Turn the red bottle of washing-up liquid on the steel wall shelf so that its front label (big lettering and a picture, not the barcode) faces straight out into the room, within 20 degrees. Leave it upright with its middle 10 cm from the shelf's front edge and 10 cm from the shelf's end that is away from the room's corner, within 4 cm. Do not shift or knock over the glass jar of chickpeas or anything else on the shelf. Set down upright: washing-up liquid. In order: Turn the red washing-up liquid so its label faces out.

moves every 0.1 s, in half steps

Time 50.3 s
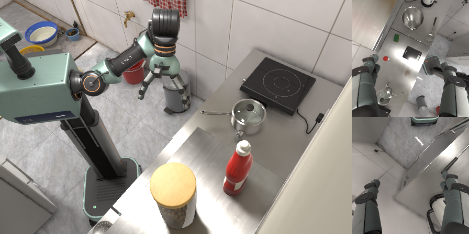C555 R304775282500600500599500511126t500425646i512574647m488574647e295743357 L479673389489591460404500527126t500575645i512426647m488426647e474676468

R497498503 L497498503
R497492503 L497492503
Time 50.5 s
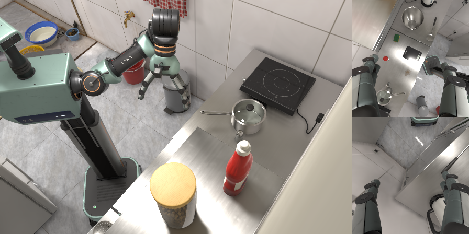C555 R303775282500600500599500511126t500425646i512574647m488574647e295743357 L479673389489591460404500527126t500575645i512426647m488426647e474676468

R499478503e499478498 L497478503e498478501
R498462501e499460498 L495462504e500462500
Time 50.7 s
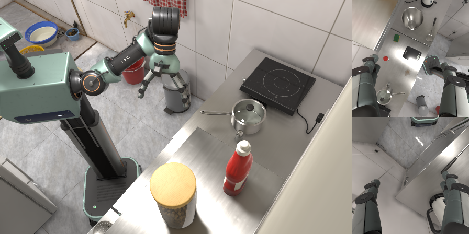C555 R304772282500600500599500511126t500425646i512574647m488574647e295742357 L479671389489591460404500527126t500575645i512426647m488426647e474674469

R497450503e501450497 L495450504e498450501
R498452505e499454498 L497450503e494446500
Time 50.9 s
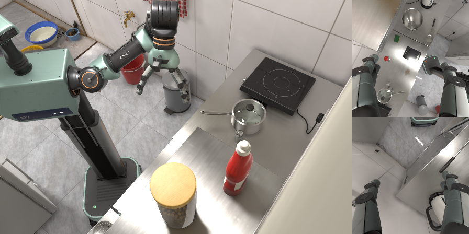C555 R304769282500600500599500511126t500425646i512574647m488574647e295737357 L478667389489591460404500527126t500575645i512426647m488426647e473669469

R497454503e499454498 L497454503e497452499
R497470503e500462500 L496470501e511476494
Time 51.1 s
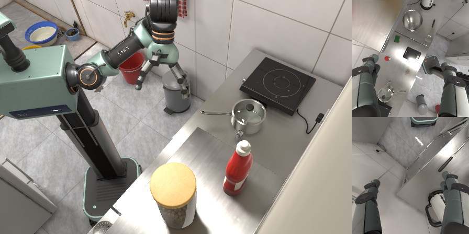C555 R303763282500600500599500511126t500425646i512574647m488574647e295733356 L478661389489591460404500527126t500575645i512426647m488426647e473664469

L496486501
hold
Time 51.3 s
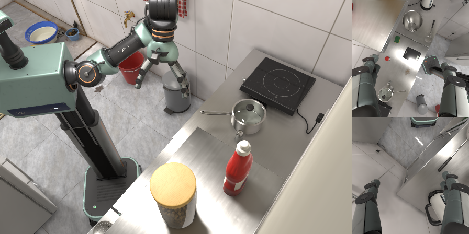C555 R303762282500600500599500511126t500425646i512574647m488574647e295730357 L479661389489591460404500527126t500575645i512426647m488426647e474663468

hold
R498496501
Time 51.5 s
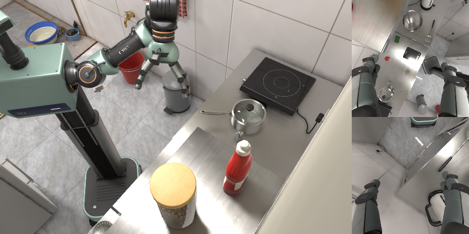C555 R304763282500600500599500511126t500425646i512574647m488574647e295731357 L479661389489591460404500527126t500575645i512426647m488426647e474663468

hold
L496496501498498501500
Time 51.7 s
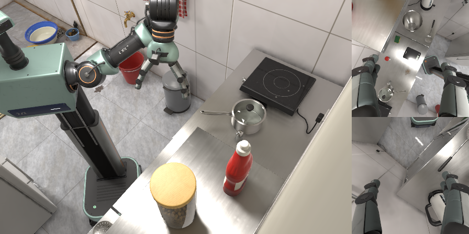C555 R303762282500600500599500511126t500425646i512574647m488574647e295731357 L478661389489591460404500527126t500575645i512426647m488426647e474663468

L504494492496492499500
L511492483492486501500
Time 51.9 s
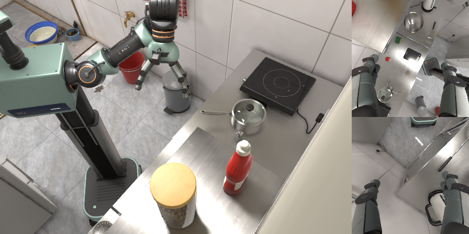C555 R303762282500600500599500511126t500425646i512574647m488574647e295731357 L479660388489590459403500525126t500575645i512426647m488426647e474663468

L520492472488478502500
L524490462484472504500
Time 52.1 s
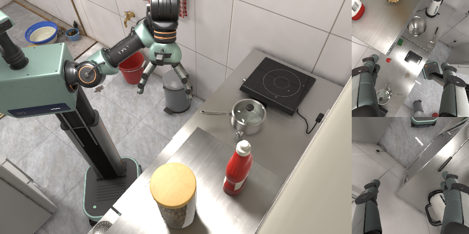C555 R304762282500600500599500511126t500425646i512574647m488574647e295731357 L482659384493588453401500516126t500575645i512426647m488426647e474663468

L529488456482468502500
L529486456481468500500
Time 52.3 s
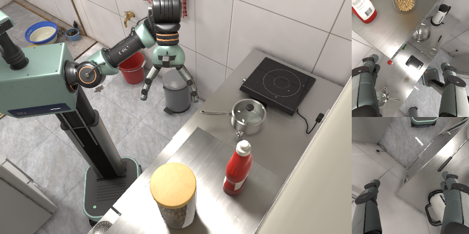C555 R304762282500600500599500511126t500425646i512574647m488574647e295731357 L486658379498585447400500504126t500575645i512426647m488426647e474663467

L531486455480468499500
L531488455482468498500
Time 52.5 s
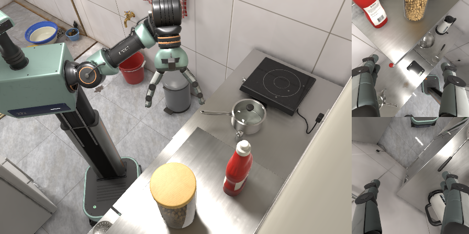C555 R304762282500600500599500511126t500425646i512574647m488574647e295731357 L489657374504581442400500493126t500575645i512426647m488426647e475662466

L531486455482466496500
L531486455482466496500
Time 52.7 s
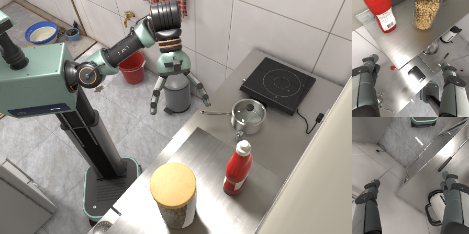C555 R304762282500600500599500511126t500425646i512574647m488574647e295731357 L493656369513578438402501481126t500575645i512426647m488426647e474661466

L531486455479466495500
L530486453481466494500
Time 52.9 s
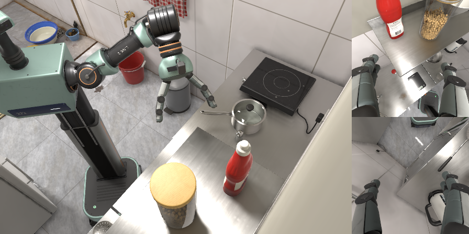C555 R304762282500600500599500511126t500425646i512574647m488574647e295731357 L496655365519574436404500472126t500575645i512426647m488426647e474660465

L529486456483468493500
L529486456482468492500
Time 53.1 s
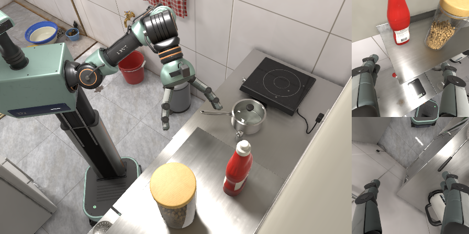C555 R304762282500600500599500511126t500425646i512574647m488574647e295731357 L501653359531569434409500458126t500575645i512426647m488426647e472657464

L526486455482468492500
L526486453483468489500
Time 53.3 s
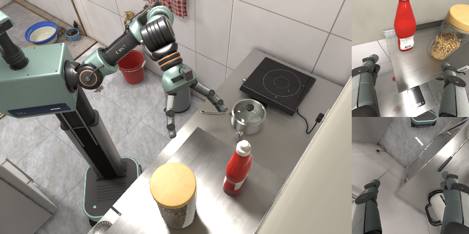C555 R304762282500600500599500511126t500425646i512574647m488574647e295731357 L504652353540564434415500448126t500575645i512426647m488426647e471653463

L527486452483466489500
L526486453483466489500
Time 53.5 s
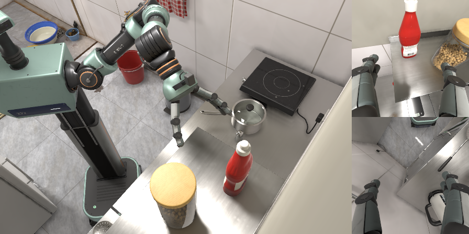C555 R304762282500600500599500511126t500425646i512574647m488574647e295731357 L507651348550558436422500438126t500575645i512426647m488426647e468648460

L525486451485466488500
L523486451486468486500
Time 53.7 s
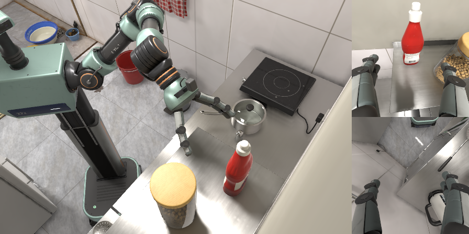C555 R304762282500600500599500511126t500425646i512574647m488574647e295731357 L511650343560553441430500429126t500575645i512426647m488426647e465642455

L520488455487472488500
L514488463490476489500
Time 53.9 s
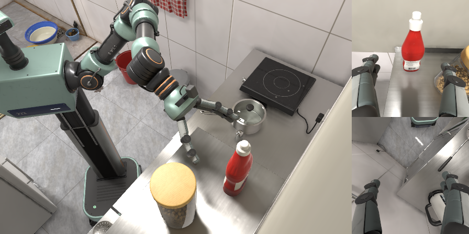C555 R303762282500600500599500511126t500425646i512574647m488574647e295731357 L513649338568548445437500423126t500575645i512426647m488426647e461637450

L510490475493482492500
L505492485495488493500
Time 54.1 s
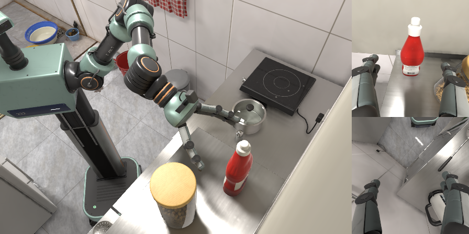C555 R303762282500600500599500511126t500425646i512574647m488574647e295731357 L514648336572546447441500420126t500575645i512426647m488426647e458634445

L502496495497494497500
L500496500
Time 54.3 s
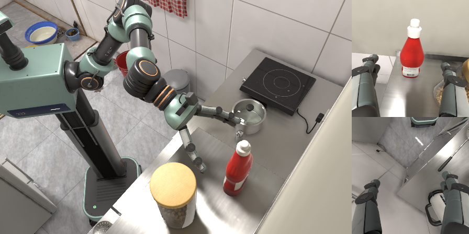C555 R303762282500600500599500511126t500425646i512574647m488574647e295731357 L515648335574544449443500418126t500575645i512426647m488426647e457633443

L497496503499498498500
hold
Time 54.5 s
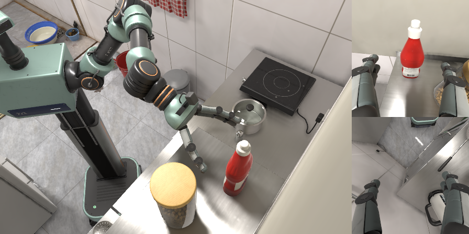C555 R304762282500600500599500511126t500425646i512574647m488574647e295731357 L515648335574544449443500418126t500575645i512426647m488426647e457632443

L497498503500500500500
hold
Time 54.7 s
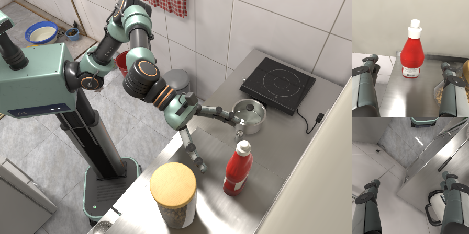C555 R303762282500600500599500511126t500425646i512574647m488574647e295731357 L515648335574544449443500418126t500575645i512426647m488426647e457632443

hold
hold
hold
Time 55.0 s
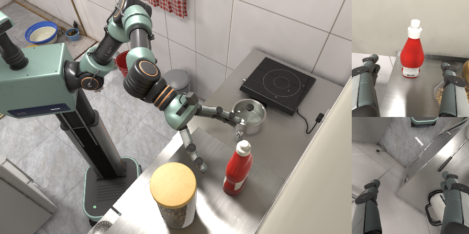C555 R304762282500600500599500511126t500425646i512574647m488574647e295731357 L515648335574544449443500418126t500575645i512426647m488426647e457632443

L494496506
L492494507
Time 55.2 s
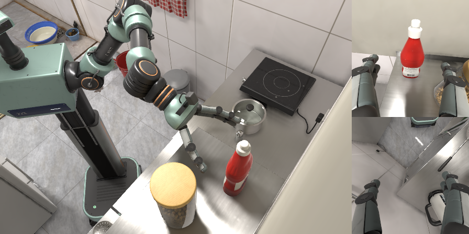C555 R304762282500600500599500511126t500425646i512574647m488574647e295731357 L515648335574544449443500418126t500575645i512426647m488426647e457632443

L494494506
hold
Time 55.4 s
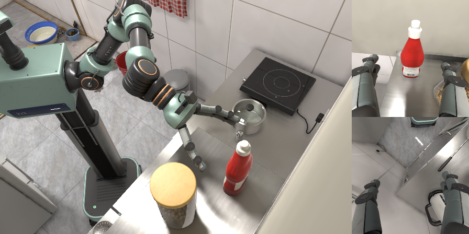C555 R303762282500600500599500511126t500425646i512574647m488574647e295731357 L514647335574544449443500418126t500575645i512426647m488426647e457632443

hold
L514518485497496497500t500497500i500503500m500503500
L530538466496492495500t500489500i500511500m500511500
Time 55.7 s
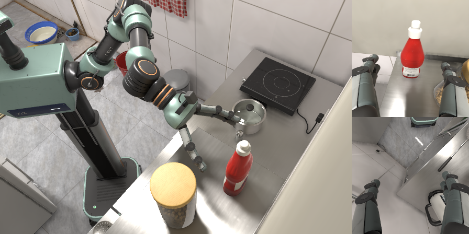C555 R303762282500600500599500511126t500425646i512574647m488574647e295731357 L515648334575543449444500417126t500574646i512427647m488427647e457633442

L541550455495490493500t500488500i500512500m500512500
L545546459497490492500t500489500i500511500m500511500
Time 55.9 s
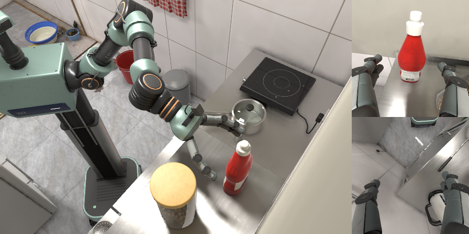C555 R303762282500600500599500511126t500425646i512574647m488574647e295731357 L519652331577542451446500416118t500568646i512433647m488433647e458634436

L535532473t500492500i500511500m500511500
L519516489t500494500i500511500m500511500
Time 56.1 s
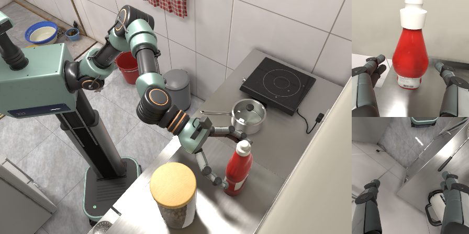C555 R304763282500600500599500511126t500425646i512574647m488574647e295731357 L525658325579539454449501414103t500561646i512441647m488441647e459635431

L505502502497500499500t500495500i500511500m500511500
Lt500494500i500511500m500511500
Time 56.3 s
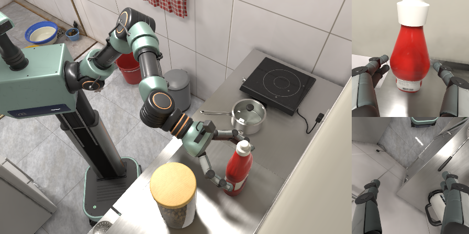C555 R304762282500600500599500511126t500425646i512574647m488574647e295731357 L526659325579539453449500414092t500557646i512448647m488448647e459636431

Lt500493500i500511500m500511500
Lt500492500i500510500m500510500
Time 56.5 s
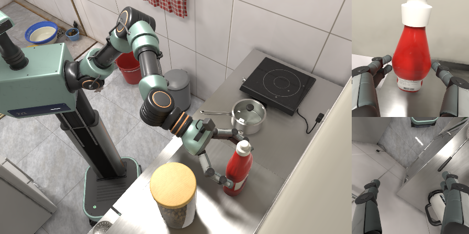C555 R304762282500600500599500511126t500425646i512574647m488574647e295731357 L526658326580538453449500414085t500555646i512453647m488453647e459636431

Lt500492500i500504500m500504500
Lt500491500i500499500m500499500
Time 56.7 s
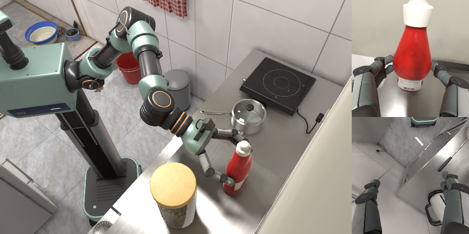C555 R303762282500600500599500511126t500425646i512574647m488574647e295731357 L526658326580538453449500414076t500550646i512458647m488457647e459636431

Lt500500499i500503500m500503500
L497498503t500494500i500511499m500511499
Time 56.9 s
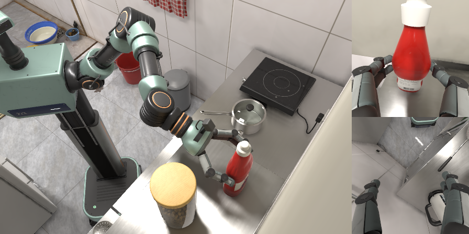C555 R304762282500600500599500511126t500425646i512574647m488574647e295731357 L526658325580538453449500414074t500547646i512456647m488456647e459636431

Lt500487499i500518498m500518498
Lt500482499i500517498m500518498
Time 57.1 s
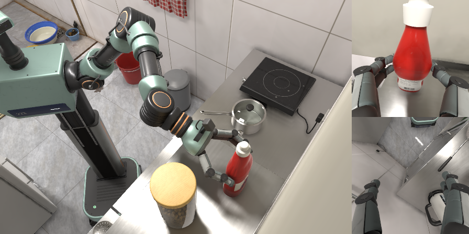C555 R304762282500600500599500511126t500425646i512574647m488574647e295731357 L526658325580539453449500414072t500549646i512460647m488459647e459636431

L496492501t500478497i500518497m500518497
L496486501
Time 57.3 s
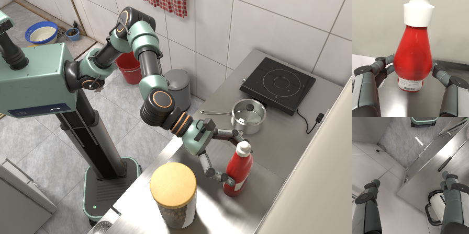C555 R304762282500600500599500511126t500425646i512574647m488574647e295731357 L526658326579539453449500414072t500549646i512460647m488460647e459636431

L496480501
L495474504t500478498
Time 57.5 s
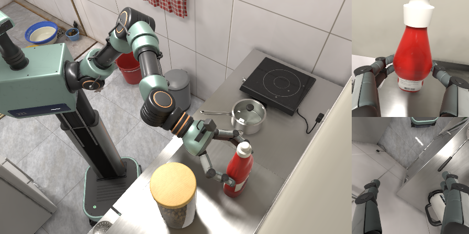C555 R304762282500600500599500511126t500425646i512574647m488574647e295731357 L526658325579539453449500414071t500548645i512460647m488460647e459635430

hold
L493484509
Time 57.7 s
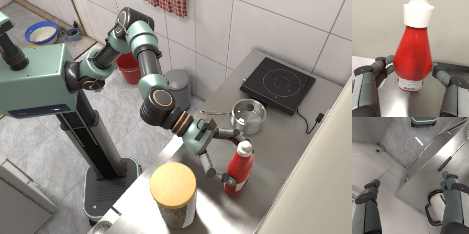C555 R304762282500600500599500511126t500425646i512574647m488574647e295731357 L526656325579539453449500414071t500548645i512460647m488460647e458635430

hold
hold
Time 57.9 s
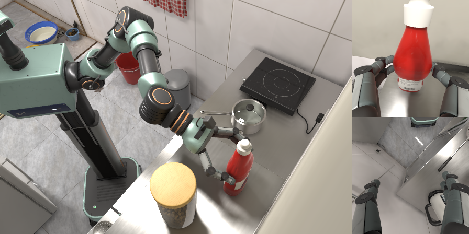C555 R304762282500600500599500511126t500425646i512574647m488574647e295731357 L526655325579539453449500414071t500548645i512460647m488460647e458635430

L494494506500506500500
L490494508500514500500
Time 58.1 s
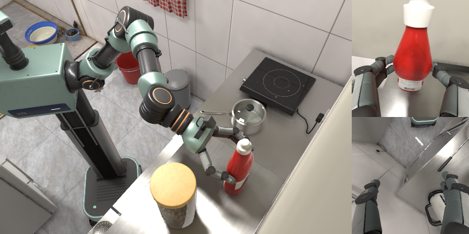C555 R304762282500600500599500511126t500425646i512574647m488574647e295731357 L526655325579539452448500415071t500548645i512460647m488460647e459635431

L486492514500522500500
L485492518498528501500
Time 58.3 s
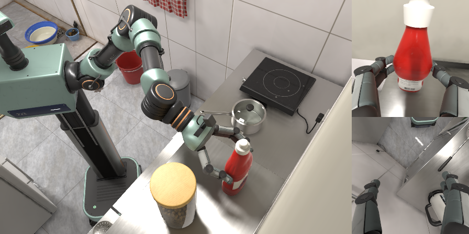C555 R304763282500600500599500511126t500425646i512574647m488574647e295731357 L525655325575539447442500419071t500548645i512460647m488460647e461637435

L485492522498532501500
L484492521500536500500
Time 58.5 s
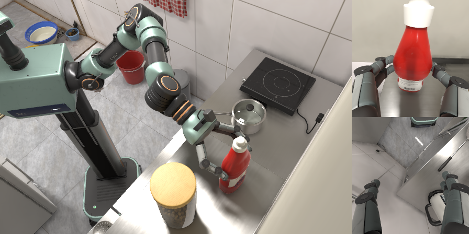C555 R304762282500600500599500511126t500425646i512574647m488574647e295731357 L524655327568539438433500426071t500548645i512460647m488460647e465641441

L483494519499538498500
L483494517499538498500
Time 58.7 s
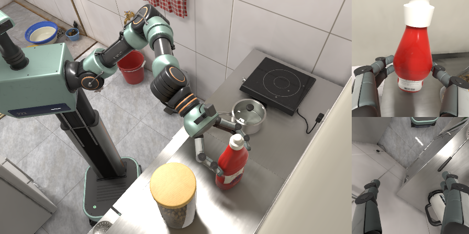C555 R304762282500600500599500511126t500425646i512574647m488574647e295731357 L522655329560539430424500435071t500548645i512460647m488460647e470647447

L482494515500538500500
L482492515500536500500
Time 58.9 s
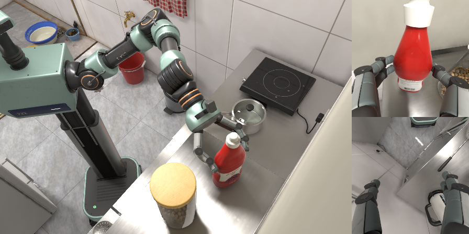C555 R304762282500600500599500511126t500425646i512574647m488574647e295731357 L521655330550539423416500446071t500548645i512460647m488460647e474653450

L483494517500536500500
L483494519499536498500
